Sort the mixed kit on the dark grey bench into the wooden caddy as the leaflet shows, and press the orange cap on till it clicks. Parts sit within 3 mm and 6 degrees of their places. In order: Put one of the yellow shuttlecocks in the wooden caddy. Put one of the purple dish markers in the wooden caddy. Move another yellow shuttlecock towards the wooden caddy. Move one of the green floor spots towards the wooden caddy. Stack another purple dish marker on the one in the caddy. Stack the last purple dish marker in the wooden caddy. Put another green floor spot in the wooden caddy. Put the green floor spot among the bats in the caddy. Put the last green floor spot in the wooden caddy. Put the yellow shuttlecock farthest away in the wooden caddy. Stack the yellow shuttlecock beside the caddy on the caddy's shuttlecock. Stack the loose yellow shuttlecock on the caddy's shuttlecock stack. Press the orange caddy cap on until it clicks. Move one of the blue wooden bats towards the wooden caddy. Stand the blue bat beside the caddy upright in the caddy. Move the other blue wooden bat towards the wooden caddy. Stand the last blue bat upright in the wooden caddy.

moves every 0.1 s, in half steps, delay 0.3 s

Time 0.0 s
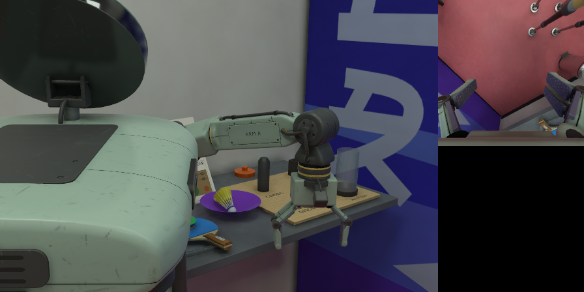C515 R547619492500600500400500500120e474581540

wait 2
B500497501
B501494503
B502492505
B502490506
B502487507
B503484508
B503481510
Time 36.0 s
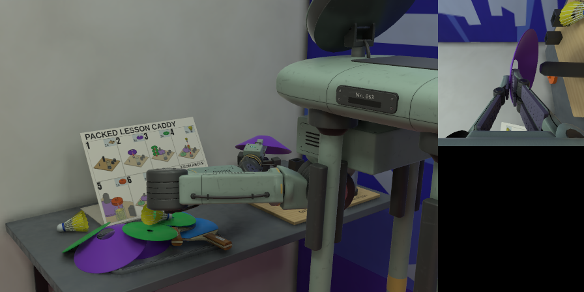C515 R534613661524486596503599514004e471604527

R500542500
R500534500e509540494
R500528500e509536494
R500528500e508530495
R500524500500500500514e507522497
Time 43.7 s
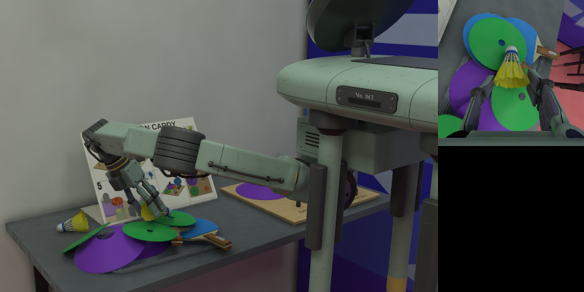C515 R452635584547588512575468442062e480573506

R590518582516536501500
R593518584518536502500
R593518582518536502500
R589520579518536502500
R588520581518536502500e485518560
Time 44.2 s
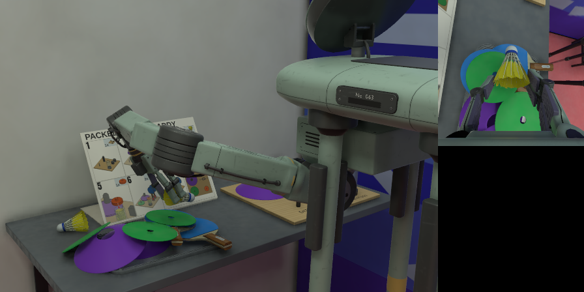C515 R471632601548587510557478421062e477576513

R591518583518536502500e486520570
R589518579516536501500e489520576
R584518573516532501500e492522571
R566514560513526502500e496516557
R543508540509518501500e499512542
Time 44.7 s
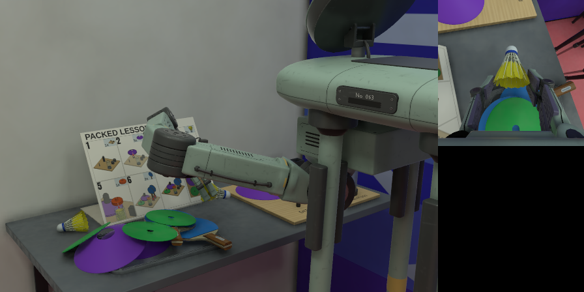C515 R495637622549587507528492404062e474582530

R520504520506508499500e500506519
R506502506503502499500
hold
hold
hold
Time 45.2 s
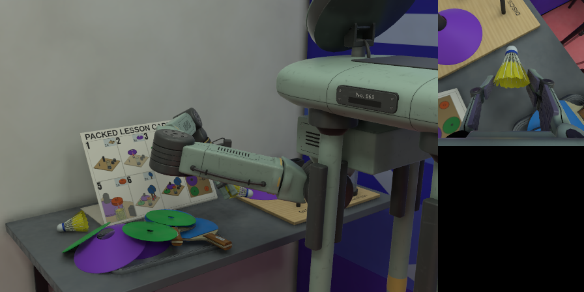C515 R508639634550587505510500401062e473584540

R500522500
R500546500
R500558500499500497500
R500552500
R498544499
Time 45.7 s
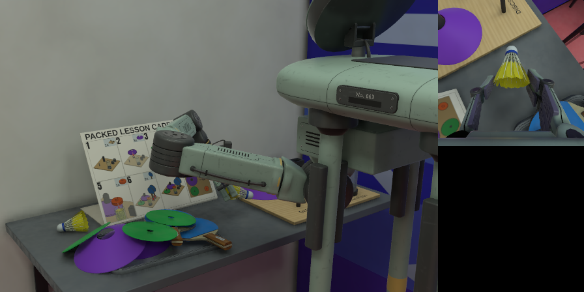C515 R508644634549587505510500401062e473586540

R500532500499500502520
R500518500
hold
hold
hold
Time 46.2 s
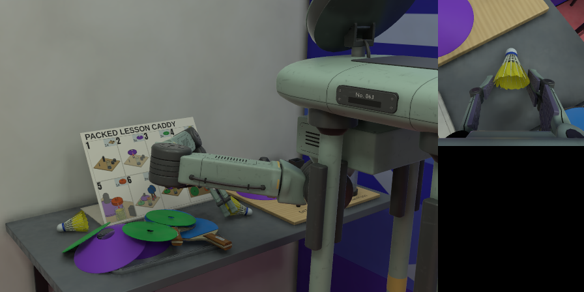C515 R508654634550586505510499401066e472592541

hold
hold
hold
hold
hold
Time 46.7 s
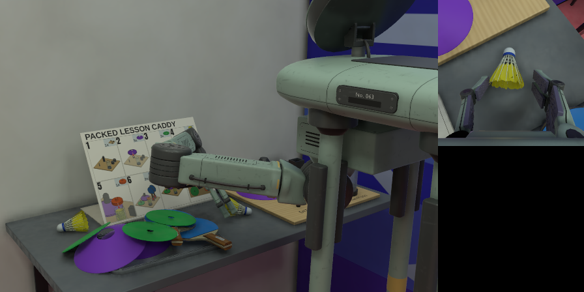C515 R508654634550586505510499401082e472592541

hold
hold
R489482498
R481464497
R473452497
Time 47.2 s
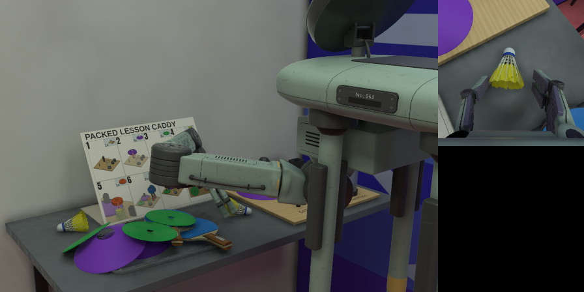C515 R508654634550586505510499401082e472592541

R473446497500498500490
R474438495
R473434487500494500500e506464480
R455446463498478503500e508458448
R438466438496462507500e512458412
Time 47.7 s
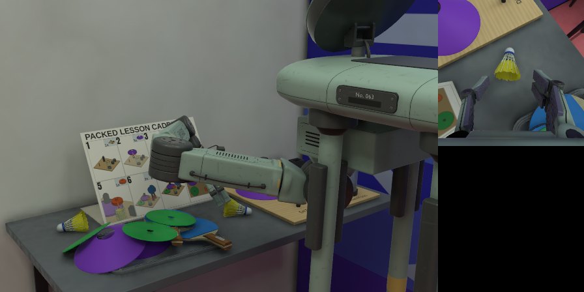C515 R502643633550587505511500401082e472588539

R426480423496454507500
R424484419496450507500
R424486419497450505500
R424486419498450503500
R424486419499450502500
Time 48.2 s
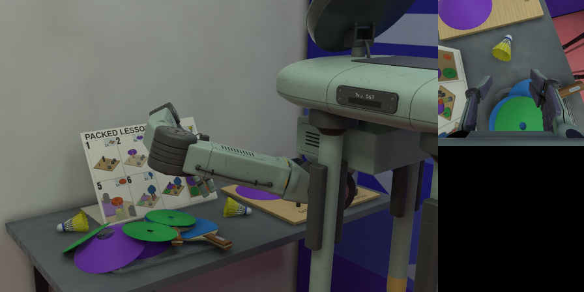C515 R487633619543589517539499408072e475578523

R424486419499450502500e543478416
R423486417500450500500e546480422
R422486418504448498500e547486428
R426486423505452496500
R431488426505454496500
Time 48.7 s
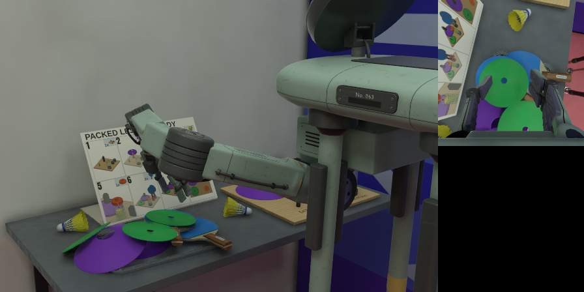C515 R467629598529590533577499436072e484573497

R444490442504464498500
R464494460501476498500
R481496481500488500500
R494498494500496500500
hold
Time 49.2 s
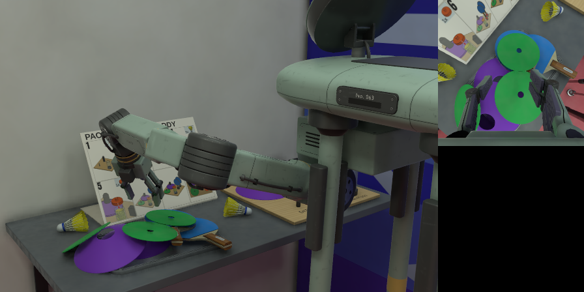C515 R449625578515588546596498472072e496571480

hold
hold
R498520499
R495542497503502499500
R492558495
R490560493503500499500
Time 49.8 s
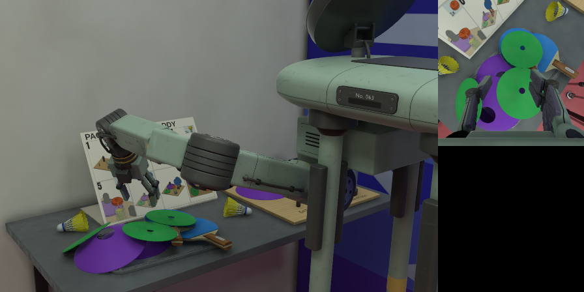C515 R448625578514588546596498474072e496571479

R493546496
R498530496
R498518496
R498514499
R498514499
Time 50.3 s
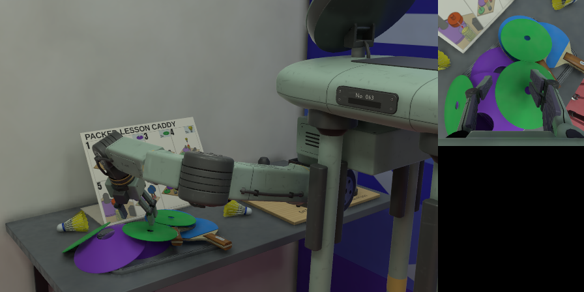C515 R446639576515587547596498473072e494580478

R498512499
hold
R500502500
R500502500500500500490
hold
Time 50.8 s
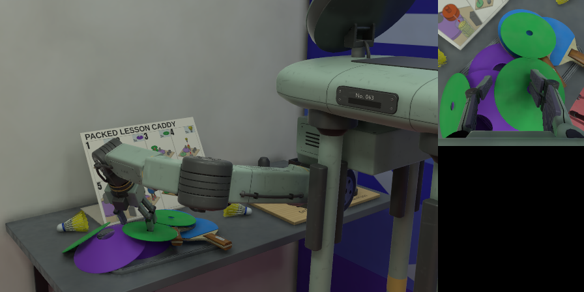C515 R446642576515587548596498473072e494581477

hold
hold
hold
hold
hold
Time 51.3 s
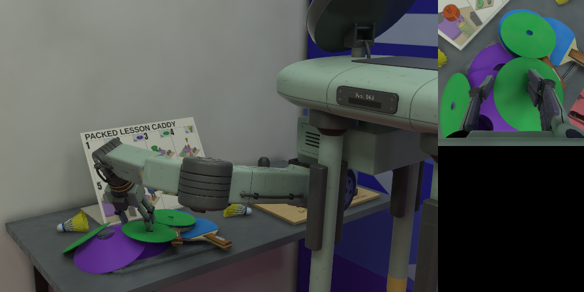C515 R446642576515587548596499473065e494581477

hold
R500496500
R500488500
R500482500e502482504
R500480500e503484502
R500474500
R502466501
R511466505500502500500
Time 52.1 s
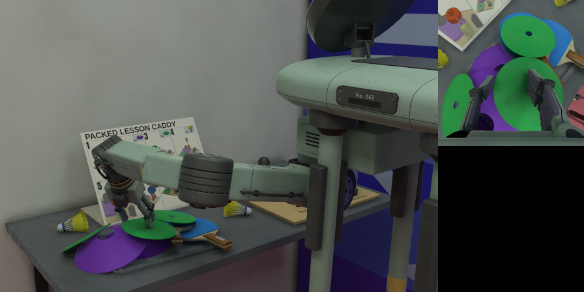C515 R446640576515587547596498473065e494580478

R523472512501506498500
R542490523501512496500
R562504533501516496500
R571514537501518496500
R571514537502518497500
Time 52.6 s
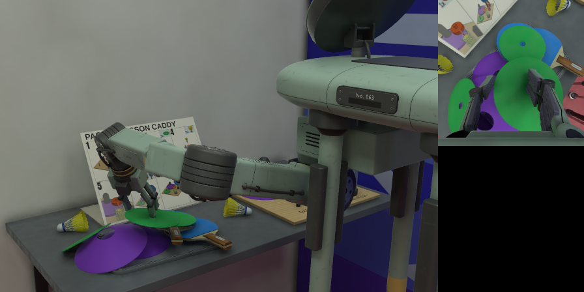C515 R449632578517586547595498470065e495576478

R571514537503518495500e492502509
R574514536502518494500e489502514
R573514535501518496500e485506516
R571514537502518497500e484508518
R573514538502518497500
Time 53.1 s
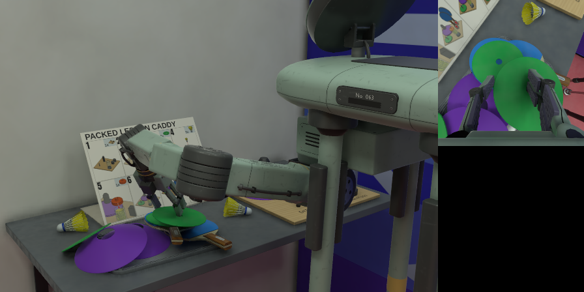C515 R470636588529585544588494454065e493577481

R573514535502518494500
R571514537502518494500
R570514536501518496500
R573514535501518496500
R574514536502518497500
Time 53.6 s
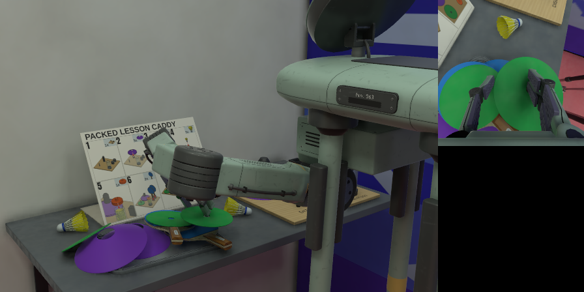C515 R487639597538583540580492441065e489579485

R571514537502518497500e476508541
R570514536501518496500e475504546
R568512535502518494500e476506551
R570512536502518494500e475510553
R561512530502514497500
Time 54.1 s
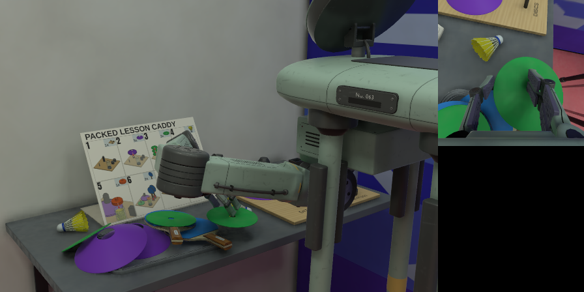C515 R507643607546582534569490428065e483581495

R553510525501512498500
R538508518501510498500
R528504516501506498500
R515502510501504498500
hold
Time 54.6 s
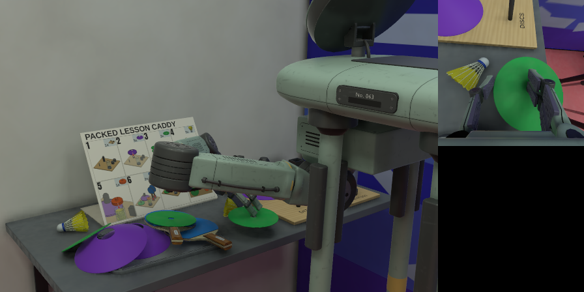C515 R523646615553580527558489419065e477583508

hold
hold
hold
R498514499498498499500
R499528497497496498500
R499536497497494498500
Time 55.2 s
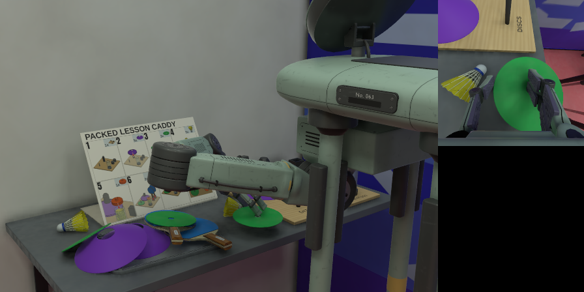C515 R526647616555579527556489418065e476584512

R498534499498494499500
R498528499498496499500
R498522499498498499500
R498518499
R500514500500500500507
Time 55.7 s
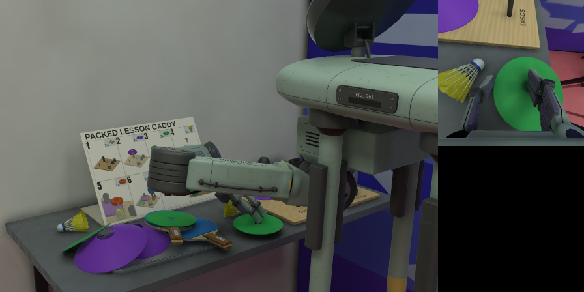C515 R525654616555579527559486420065e475586512

R500508500
hold
hold
hold
hold
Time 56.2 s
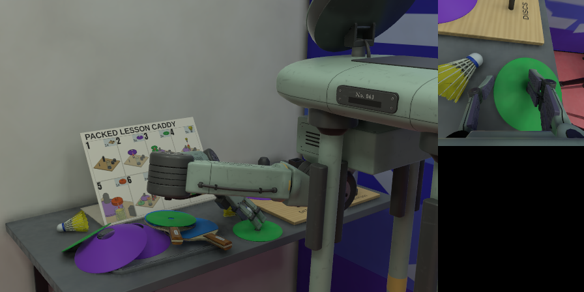C515 R525658616555579527559486421071e475589513

R498480499
R497454498497498501460
R488430492492490497460
R475416486486480496460
R459404478479468496460
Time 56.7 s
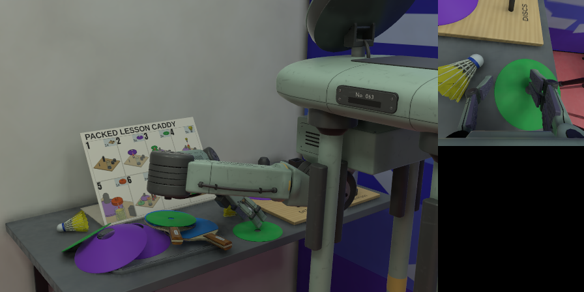C515 R525655616555579527559486421071e475588512

R452390471473460494460e534430458
R449386469471456493460e530456462
R444382468469454492460e516490468
R444388468469454492466e509500479
R444396468469454492500e509488489
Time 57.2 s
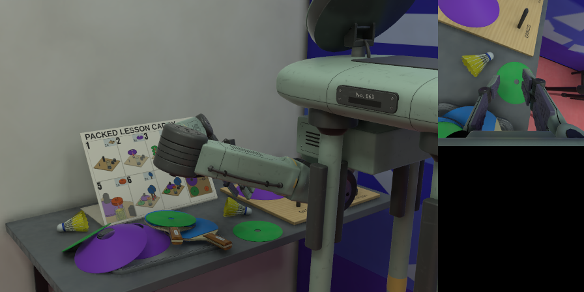C515 R515627610550582527579470446034e482571503

R445410467469454492500e507488493
R444430466471452493500e505496492
R442454467474450493500e508494491
R442470467474450493500e508492491
R441480466473450494500e508492491
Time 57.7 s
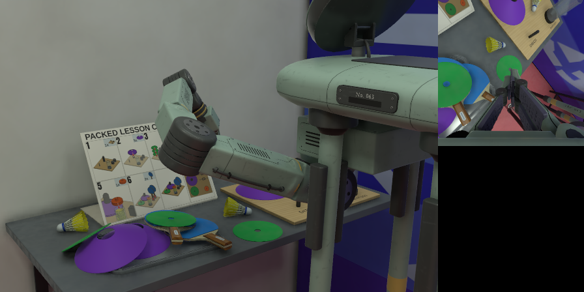C515 R501603602545586525589457489000e485569499

R441488466473450494500e511484490
R441494466474448495500e508490491
R444494466474448495500e510488492
R444498466476450496500e510490492
R442500467476450496500e506496494
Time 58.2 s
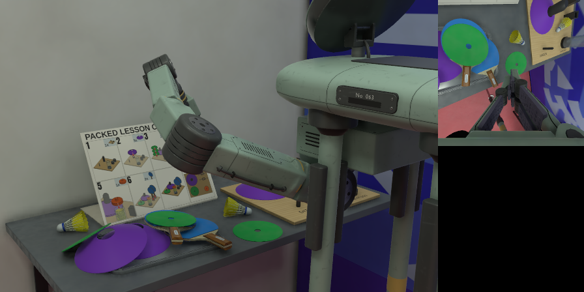C515 R484596592538590523578456545000e488567495

R444502468479448496500e506494494
R444504468481448497500e504498493
R444506466481448497500e502502494
R444510466481448497500e502498497
R444514468481448497500e499504497
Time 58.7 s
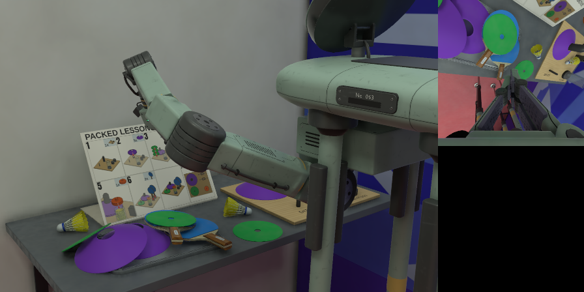C515 R470596584532592521549465580000e489566494

R444516468481448500500e499506497
R444522468482448498500
R444528466484446499500
R444536466484446499500e497514493
R444544466486446500500e491528492
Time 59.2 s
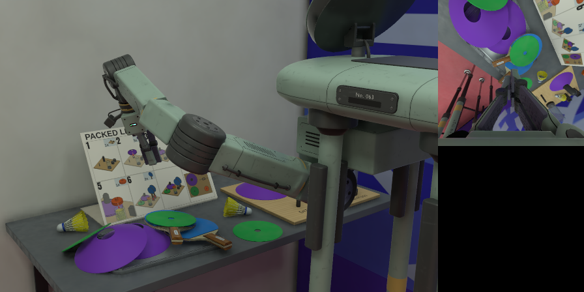C515 R455599575525595518503480598000e489567493

R444552468487446498500e495518492
R442556467486444500500
R444556468487446501500
R444558468487448501500
R450552470490454501500
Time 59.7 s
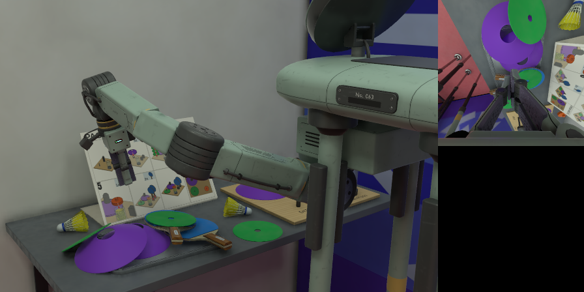C515 R439612566517597516450495586000e489570491

R464538479493464500500
R480522487494478501500
R493506496
hold
hold
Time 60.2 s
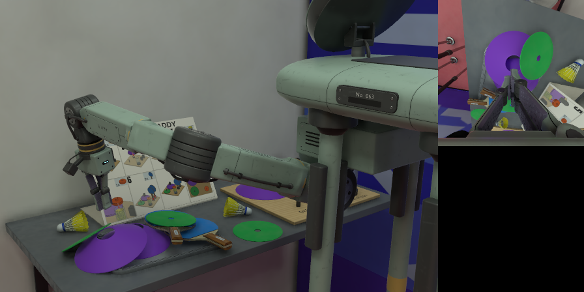C515 R428623559512598513422502563000e488571492

hold
R498526499
R498552499499502502500
R497568498497502501500
R498562499
R502546501499500502500
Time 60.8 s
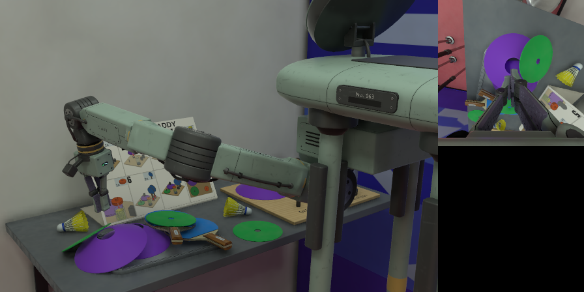C515 R427625559511599512422501563000e488572491

R503530502
R507522504
R506518506
R504512505502500497500
R504506505507500493500
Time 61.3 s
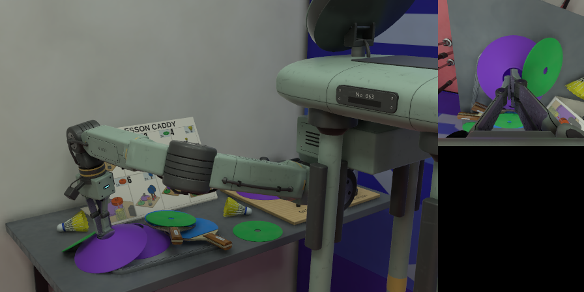C515 R427639559511599511422502563000e486577490

R503506502515500488500
R500508500520500484500
R498508499515500488500
hold
hold
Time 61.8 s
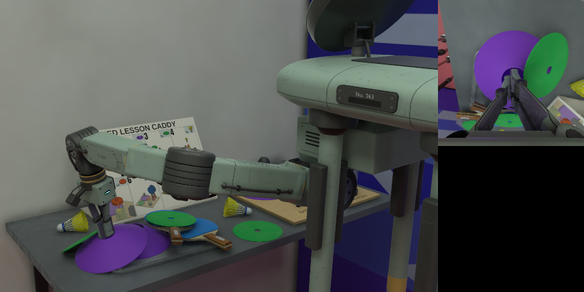C515 R429642560515598516423502563000e486581489

R500498500500500500512
hold
R500500500
hold
hold
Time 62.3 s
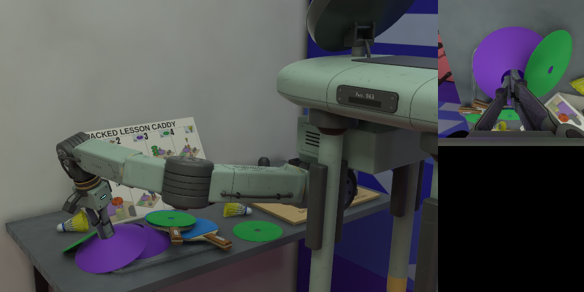C515 R428643560520595522423502563001e485584488

hold
hold
hold
R507496493
R517490485
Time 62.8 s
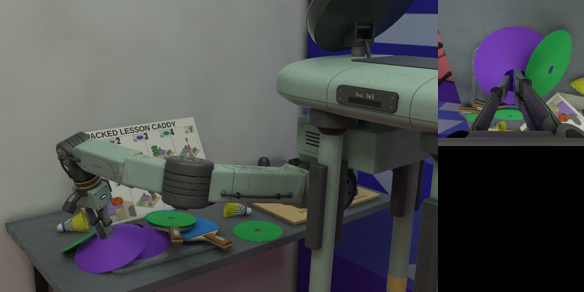C515 R428643560520595522423502563010e485584488

R526484474
R533482467
R537482465
R538482463
R538480463
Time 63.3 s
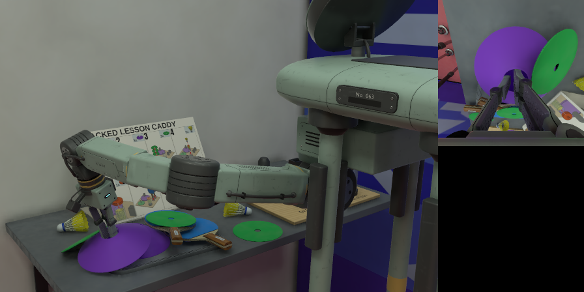C515 R433641556520595522423502563010e488583485

R537478465
R531466470
R521456478
R510450488
R504450498
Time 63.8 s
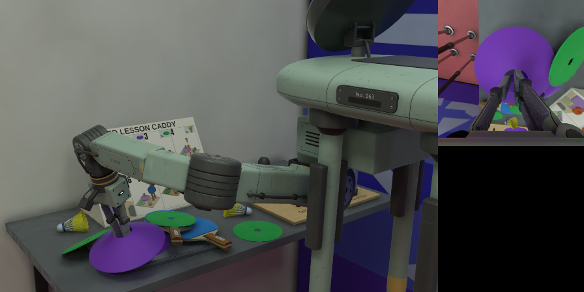C515 R443635547520595522423501563010e498579474

R500468500
hold
hold
hold
hold
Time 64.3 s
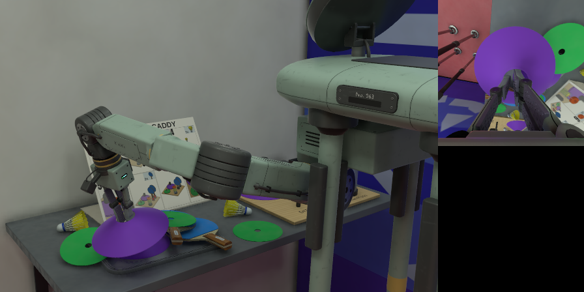C515 R445624544520595522423502563010e501574473

hold
hold
hold
hold
R513496520501506503500
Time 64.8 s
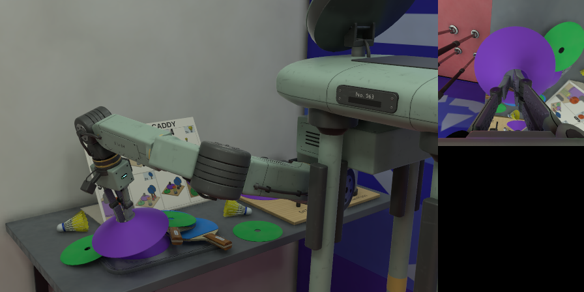C515 R445625544520595522423502563010e501574473

R530494546501516506500
R549492572502526508500e487496516
R559490589502532511500e480496523
R566488600502536511500
R568488601502538511500
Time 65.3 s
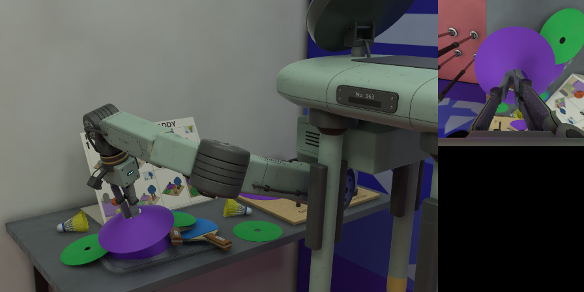C515 R450624553519596521430499571010e500573474

R570488605502538511500
R569488602502538508500e456506557
R568488601502538508500e448520566
R568488601503538509500e453508577
R570488605502538511500e461488586
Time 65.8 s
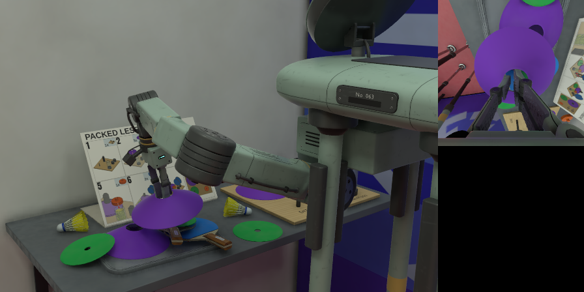C515 R467621577516597516455492589010e494570483

R571488603501538510500e463488598
R568488601500538507500e457512606
R568488601502538508500e465512613
R568490601502538508500e480496616
R569488602499538509500e493484622
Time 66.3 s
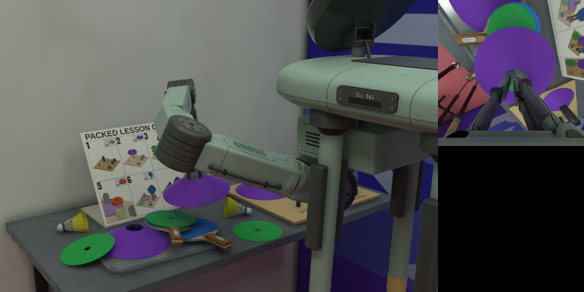C515 R487617607512599511494489599010e480571511

R568488604500538507500
R568488601500538507500
R568488601500538507500
R569488602500538507500
R568488604498538506500
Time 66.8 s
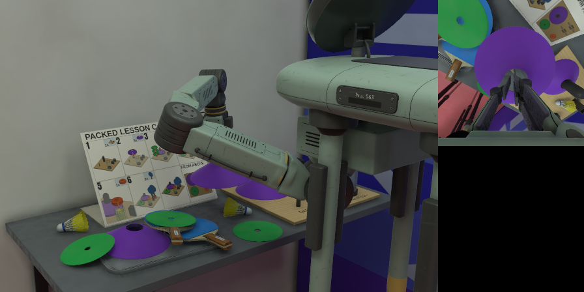C515 R505614634508599507529491595010e479568543

R568488604498538506500
R568488601498538506500
R566488600498538506500
R566488600498538506500
R560490594499534504500
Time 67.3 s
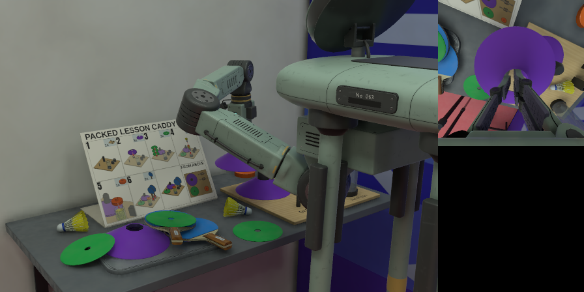C515 R522612659505600502558495581010e487566571

R547492574499526504500
R531496548501518503500
R513498525502510501500
R502500508
R497500501502500501500
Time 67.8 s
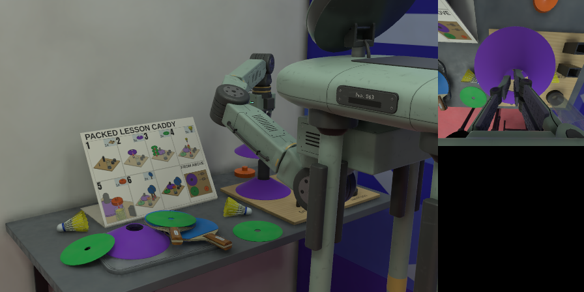C515 R538609682501600499579500561010e508567598

hold
hold
R499524502
R497548501
R497562501
